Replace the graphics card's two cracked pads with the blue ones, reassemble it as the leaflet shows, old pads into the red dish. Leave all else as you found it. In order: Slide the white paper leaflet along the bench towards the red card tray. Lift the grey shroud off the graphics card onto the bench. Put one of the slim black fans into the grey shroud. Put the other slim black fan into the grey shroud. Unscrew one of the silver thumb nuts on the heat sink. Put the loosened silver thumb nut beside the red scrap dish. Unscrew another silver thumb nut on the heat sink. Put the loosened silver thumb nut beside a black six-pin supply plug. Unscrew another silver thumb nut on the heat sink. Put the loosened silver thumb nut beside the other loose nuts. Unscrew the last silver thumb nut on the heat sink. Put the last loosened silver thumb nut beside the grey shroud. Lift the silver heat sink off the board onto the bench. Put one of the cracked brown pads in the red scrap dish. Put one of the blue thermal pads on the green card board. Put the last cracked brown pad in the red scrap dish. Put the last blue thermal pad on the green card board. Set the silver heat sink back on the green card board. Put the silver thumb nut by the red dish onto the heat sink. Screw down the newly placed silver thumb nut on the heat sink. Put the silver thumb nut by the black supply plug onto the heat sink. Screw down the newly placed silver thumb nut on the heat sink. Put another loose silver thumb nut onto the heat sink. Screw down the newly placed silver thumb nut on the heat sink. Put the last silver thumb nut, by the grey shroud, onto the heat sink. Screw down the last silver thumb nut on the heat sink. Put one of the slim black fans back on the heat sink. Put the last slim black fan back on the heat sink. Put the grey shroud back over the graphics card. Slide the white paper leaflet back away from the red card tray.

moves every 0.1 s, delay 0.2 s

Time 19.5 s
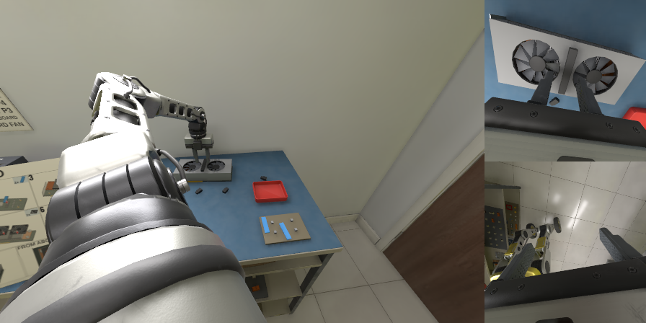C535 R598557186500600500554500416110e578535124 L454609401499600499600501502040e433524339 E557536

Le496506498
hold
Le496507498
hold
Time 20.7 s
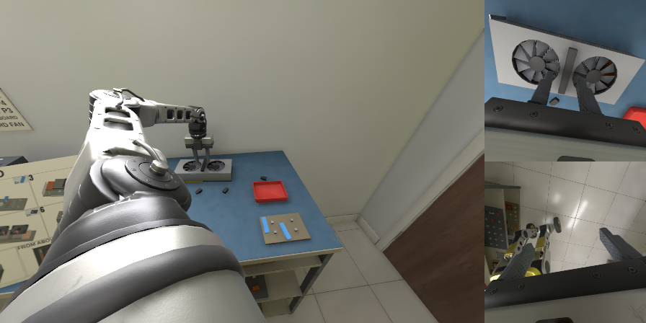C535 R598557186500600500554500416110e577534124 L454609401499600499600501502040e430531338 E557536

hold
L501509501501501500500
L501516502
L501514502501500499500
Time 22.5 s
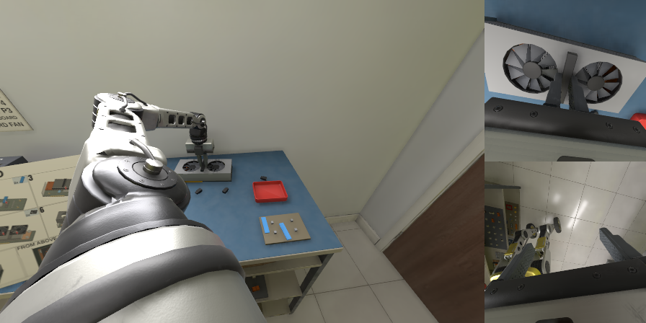C535 R598557186500600500554500416110e577534124 L455615400500600501600500501013e429532337 E557536

L501501489
hold
L501499496
L501496496
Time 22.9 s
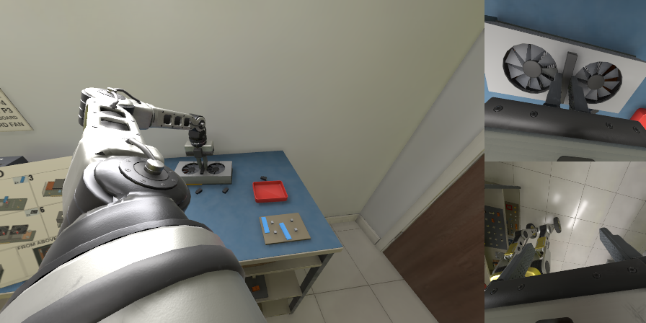C535 R598557186500600500554500416110e577534124 L455615397500600502600500501013e427530336 E557536

L501491497
L500488497
L500491497
hold
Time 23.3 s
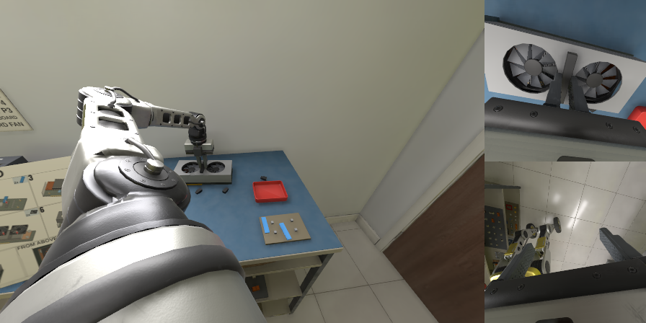C535 R598557186500600500554500416110e577534124 L455611396500600501600500501013e426529335 E557536

hold
L500492497
L500485497
L500483497
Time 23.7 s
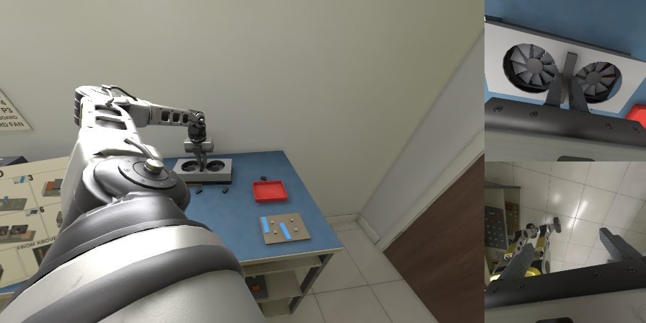C535 R598557186500600500554500416110e578534124 L455610396500600501600500501013e426529335 E557536

L500485496e495500496
L499485492
L497487484
L493490467
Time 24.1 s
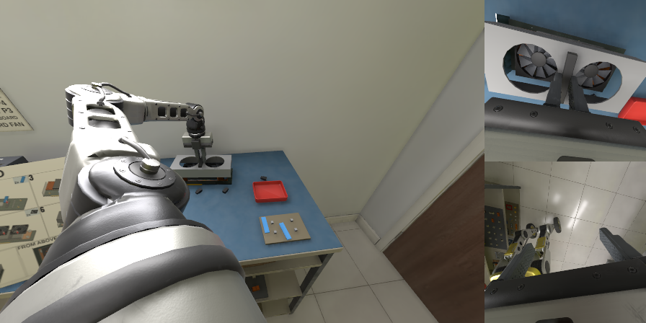C535 R598557186500600500554500416110e577534124 L455604395500600500600500501013e424528334 E557536

L489494452499499500500
L487498444
L487502442e478479462
L487504441499499500500e481482461
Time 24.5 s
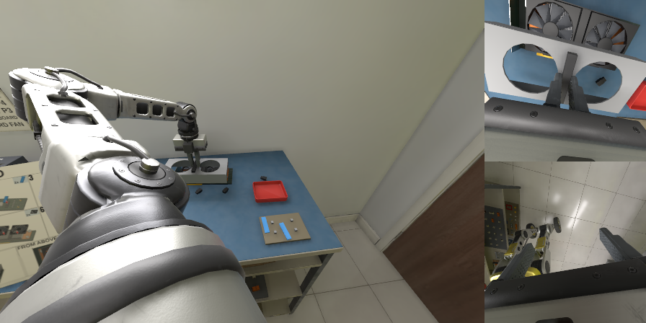C535 R598557186500600500554500416110e578535124 L451600376500600500600500502013e414517320 E557536

L488506442e485483462
L489511446499499500500e489484466
L490515453e494489475
L493518472e498497490
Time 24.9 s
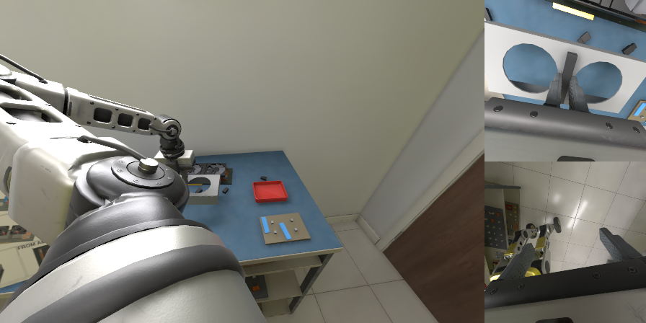C535 R598557186500600500554500416110e578534124 L445603350500600500600500503013e407509304 E557536

L498519491e500503504
L500512499
L500504501
L500500500
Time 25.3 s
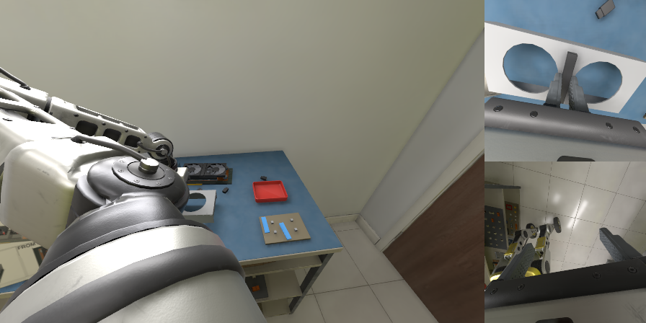C535 R598557186500600500554500416110e578535124 L444610343500600499600500503013e406509301 E557536

hold
L500500500
L500506501
L501511503
L501511503501500500500
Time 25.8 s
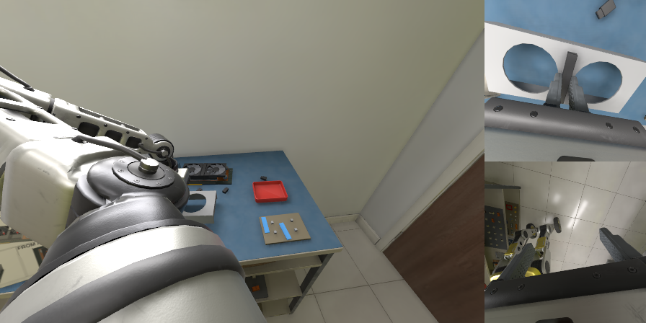C535 R598557186500600500554500416110e577534124 L444611343500600499600500503013e406510303 E557536

L500509501
L500506499
L500504500
hold
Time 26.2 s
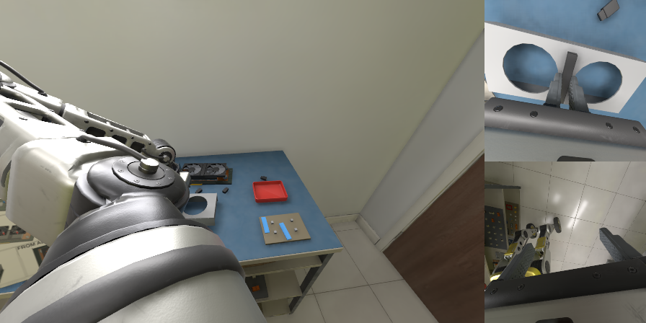C535 R598557186500600500554500416110e578534124 L444616344500600500600500503013e407511306 E557536

L500501500
hold
hold
L500501500499500500527
hold
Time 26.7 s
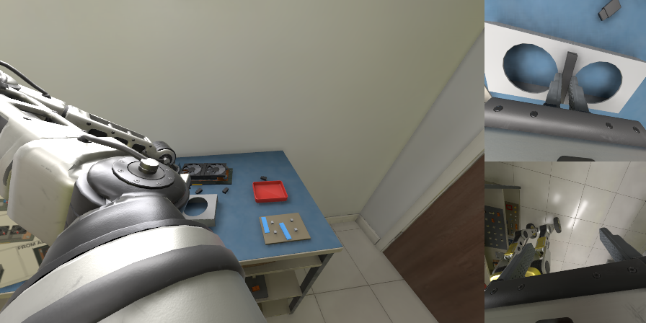C535 R598557186500600500554500416110e577534124 L444616344500600500600500503013e407512306 E557536

L500500500
hold
L500497500
L500492500
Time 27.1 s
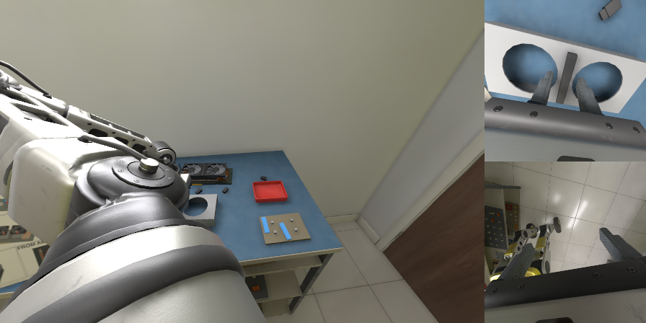C535 R598557186500600500554500416110e577534124 L444616344500600500600500503040e407512306 E557536

L501488503500505500500
L505487510500514500500
L511489522500525500518e502507510
L518491537500535500500e506515523
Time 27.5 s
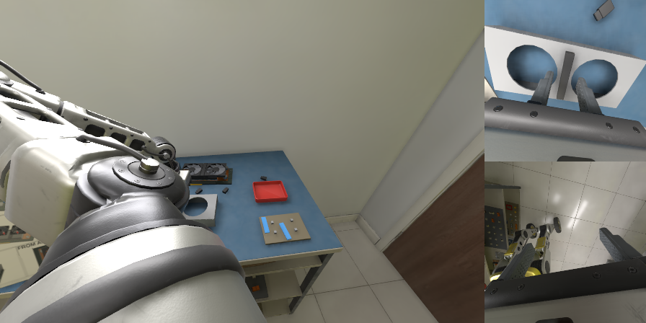C535 R598557186500600500554500416110e578534124 L444613345500600500600500497040e407510305 E557536

L523494548500540500533e512519533
L526498552500542500500e518523539
L527500553500543500515e522525539
L526500553500543500500e525526537
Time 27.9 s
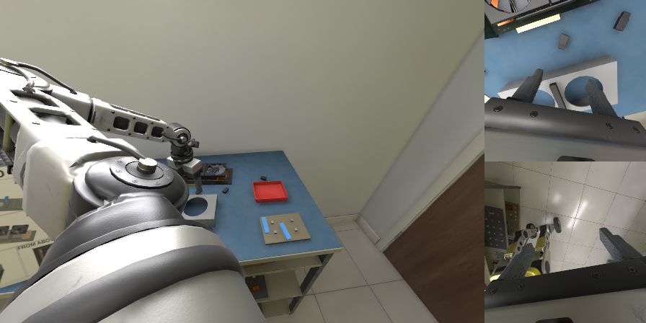C535 R598557186500600500554500416110e577534124 L454609365500600499579500439073e412519319 E557536

L525502552500542500518
L524503550501540500500
L520506541501535500500
L513508527501526500500
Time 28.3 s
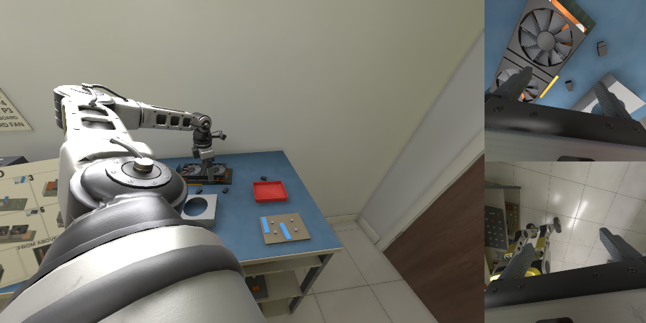C535 R598557186500600500554500416110e577534124 L464610385500600499534499406106e421527331 E557536

L506506514501516500500
L501503505501507500500
L500501501
hold
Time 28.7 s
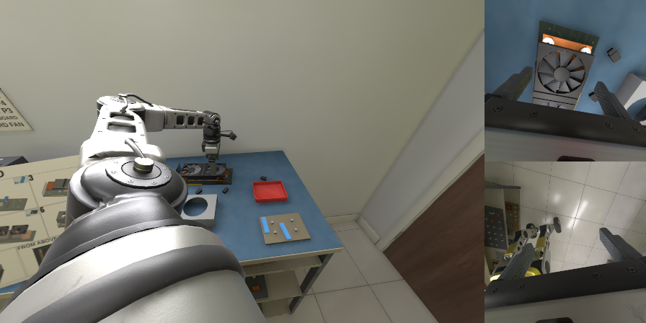C535 R598557186500600500554500416110e577534124 L470612396500600499500499400106e432534339 E557536

hold
L499507503
L498514505
L499513503
L499508501
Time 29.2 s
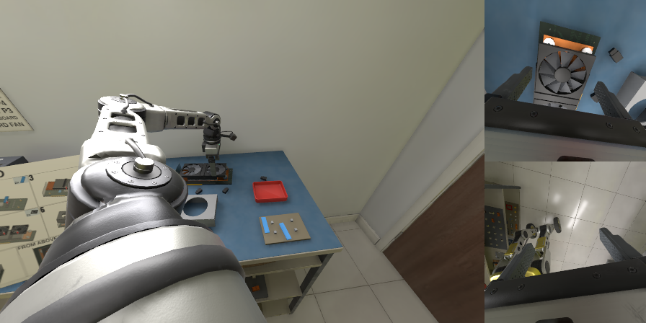C535 R598558186500600500554500416110e577534124 L469614397500600500501500400106e433535340 E557536

hold
L500501500
L500500500500499500460
L500500500500499500460
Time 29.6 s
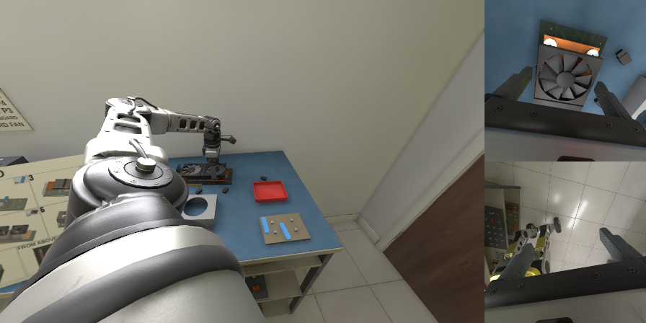C535 R598557186500600500554500416110e577534124 L469617397500600500501500400106e434536341 E557536

L500500500500500500460
L500500500500500500490
L500500500500500500490
L500500500500500500490
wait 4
L500492500
L500485499
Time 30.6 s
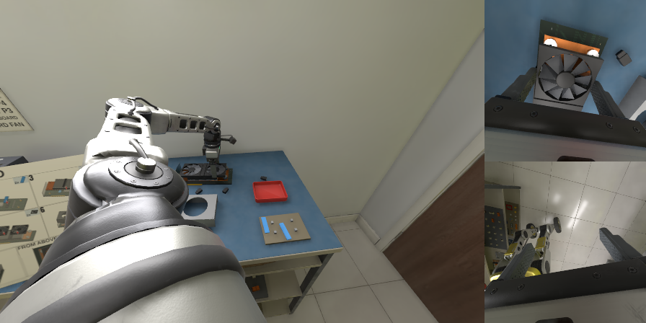C535 R598557186500600500554500416110e577534124 L469618397500600500501500400091e434536341 E557536

L499482493
L498486485
L496489470
L493492456
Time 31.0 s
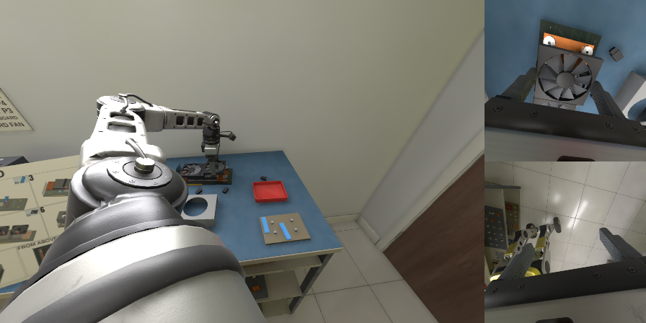C535 R598558186500600500554500416110e577534124 L469612395500600500501500400091e431534339 E557536

L491495448500499500500e471481473
L491498445
L492500444500499499500
L492501444
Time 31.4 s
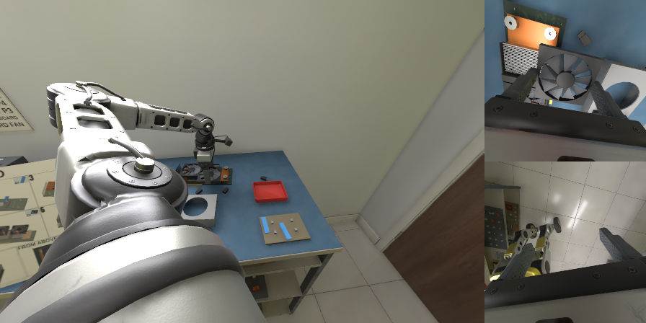C535 R598558186500600500554500416110e577534124 L466609376500600501502501400091e420526330 E557536

L492502446499499500500
L492503452e488487477
L495506467e492494485
L498508482
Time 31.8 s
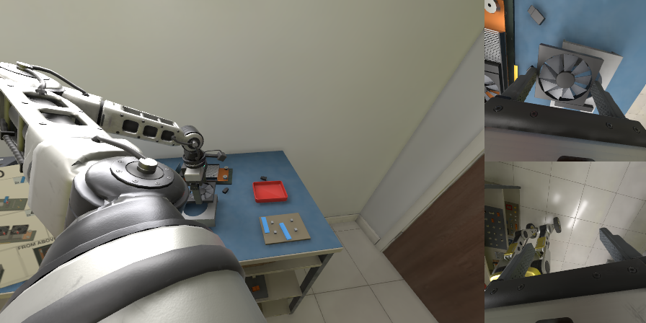C535 R598557186500600500554500416110e577534124 L462609349500600501503501400091e410516315 E557536

L499506493
hold
hold
hold
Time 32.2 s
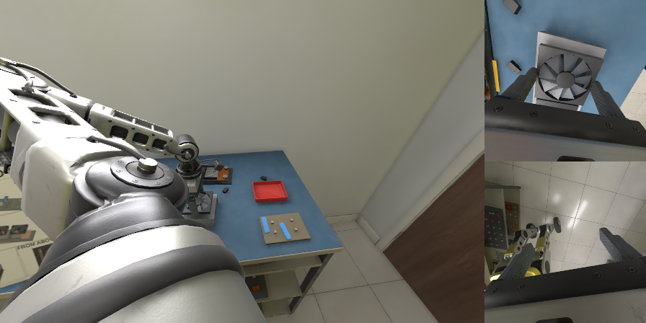C535 R598557186500600500554500416110e578535124 L461611344500600500503500400091e410516314 E557536

L494501500500499500500
L489503500
L491506500
L497507500
L500506500
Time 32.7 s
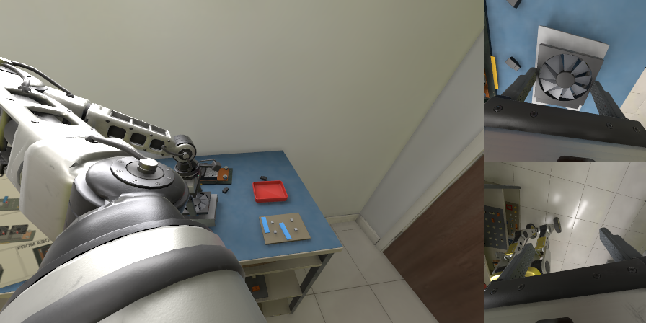C535 R598557186500600500554500416110e578535124 L459612344500600500504500400091e409515313 E557536

L501504500
L500502500
L500501500
hold
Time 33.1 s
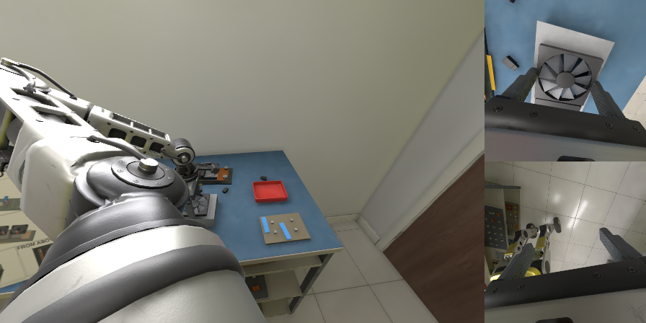C535 R598557186500600500554500416110e578535124 L458615344500600500504500400091e410515314 E557536

hold
L500501500500500499515
hold
hold
hold
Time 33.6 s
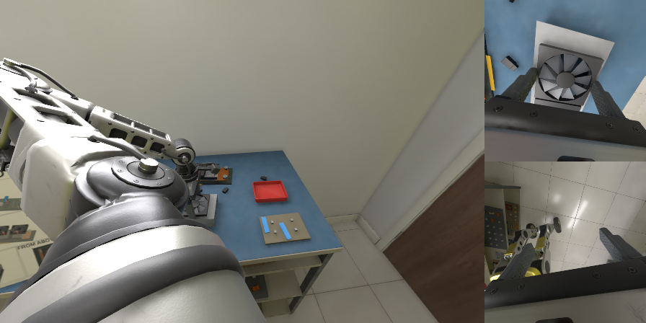C535 R598557186500600500554500416110e578534124 L458615344500600500504500400106e410515314 E557536

L500497500
L500493500
L499489504
L497487510
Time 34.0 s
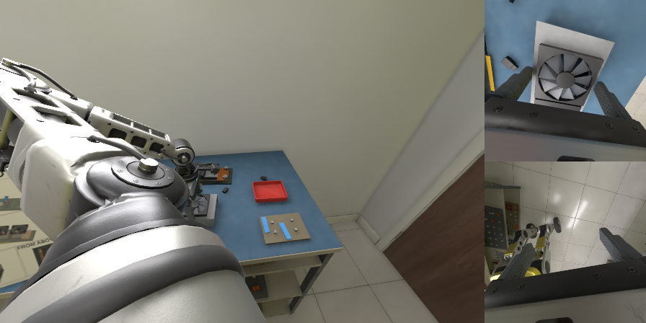C535 R598557186500600500554500416110e578534124 L458614344501600500504500400106e410515313 E557536

L493488522500501500500
L488490538e501508506
L485494548500501500500
L483497553
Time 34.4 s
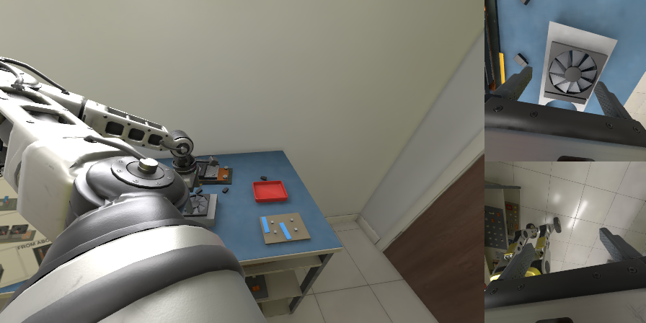C535 R598557186500600500554500416110e577534124 L456609352501600500503500400106e409516313 E557536

L483499554500501501500
L483501555
L483503553501501500500
L484505550e518521525
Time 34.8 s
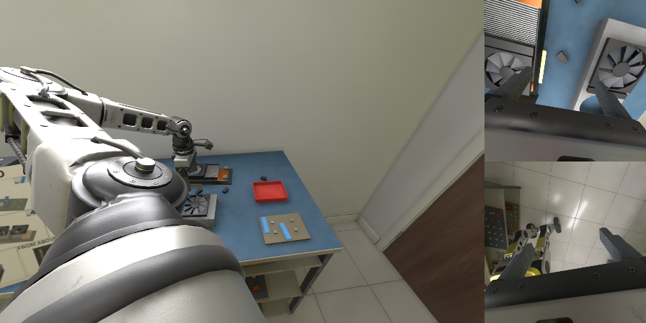C535 R598558186500600500554500416110e577534124 L449608372500600499502499400106e413520320 E557536

L487507541501501500500
L492509526
L495508513
L498504505
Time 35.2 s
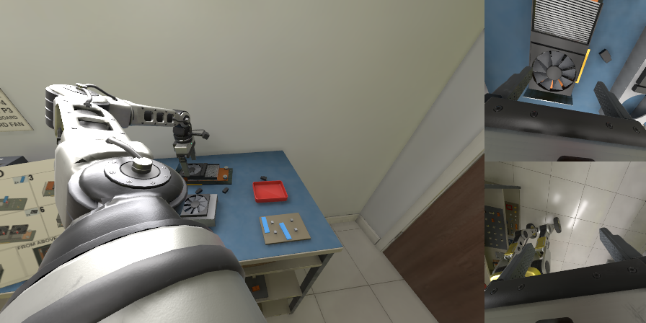C535 R598557186500600500554500416110e578534124 L442610395501600500501500400106e422529332 E557536

hold
hold
hold
L500509499500500501500
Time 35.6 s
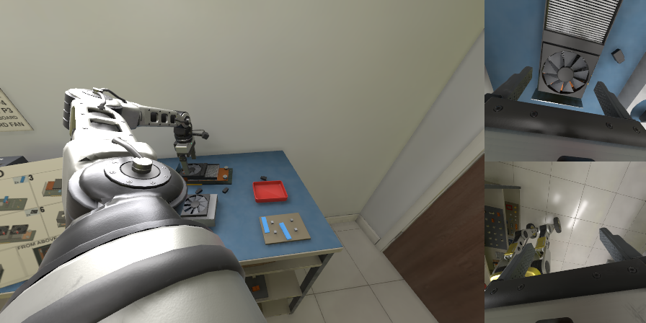C535 R598557186500600500554500416110e578534124 L441612397501600500501500400106e423529333 E557536

L499516499
L500514500
L500508500
hold
